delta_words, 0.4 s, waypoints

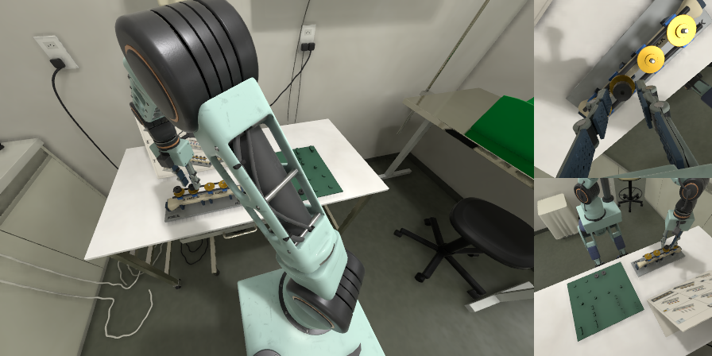R -282 510 410, 1 100 1, 96 -1 -28, 38. Base. Camera 1421, 0 76 64, 100 0 0

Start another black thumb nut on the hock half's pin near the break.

R right 51 up 43 away 5 ccw 3
